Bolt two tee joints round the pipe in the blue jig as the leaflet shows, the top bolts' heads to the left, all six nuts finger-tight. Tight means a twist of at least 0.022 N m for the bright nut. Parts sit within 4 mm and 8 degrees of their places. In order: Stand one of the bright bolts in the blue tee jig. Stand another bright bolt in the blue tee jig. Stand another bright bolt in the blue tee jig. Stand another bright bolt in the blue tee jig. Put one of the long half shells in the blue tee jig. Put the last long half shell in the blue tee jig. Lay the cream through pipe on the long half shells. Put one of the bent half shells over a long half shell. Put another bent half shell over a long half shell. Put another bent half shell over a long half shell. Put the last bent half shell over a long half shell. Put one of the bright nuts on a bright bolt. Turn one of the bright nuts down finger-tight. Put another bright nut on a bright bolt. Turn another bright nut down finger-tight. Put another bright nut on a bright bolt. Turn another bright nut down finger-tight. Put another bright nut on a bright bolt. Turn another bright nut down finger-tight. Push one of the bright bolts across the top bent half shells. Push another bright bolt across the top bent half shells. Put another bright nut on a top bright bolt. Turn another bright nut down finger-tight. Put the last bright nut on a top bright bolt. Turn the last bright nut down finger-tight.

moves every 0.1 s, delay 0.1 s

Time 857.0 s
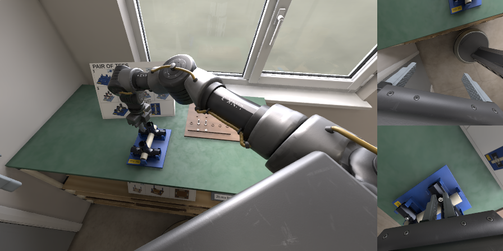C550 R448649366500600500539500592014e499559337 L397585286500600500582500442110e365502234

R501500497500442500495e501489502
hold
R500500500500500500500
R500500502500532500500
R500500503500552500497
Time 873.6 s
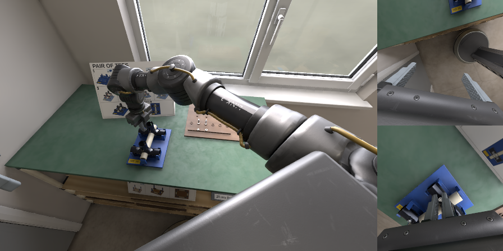C550 R448649367500600500553500585010e498560337 L397584286500600500582500442110e365502234

R499499497500448500500
R500500497500439500500
R500501498500441500500
R501501498500460500500
R500500498500481500493
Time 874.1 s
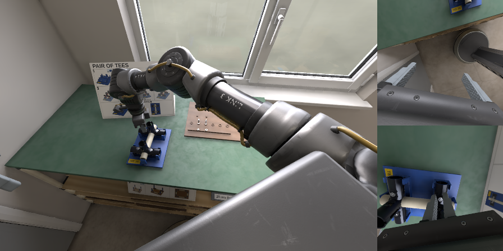C550 R448649366500600500470500595015e498555337 L397584286500600500582500442110e365502234

R500500499
R500500500500501501500
R500500500500505500500
R501500500499508500500
R501500500499506500497
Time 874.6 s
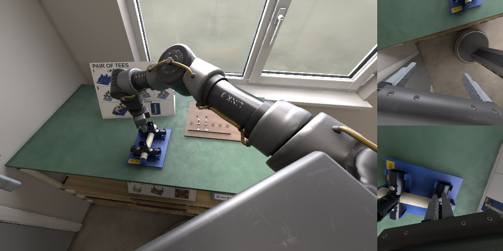C550 R448649365500600500464500593009e499553337 L397584286500600500582500442110e365502234

R501500500500503500500
hold
hold
R500500501500521500500
R500500502500538500500
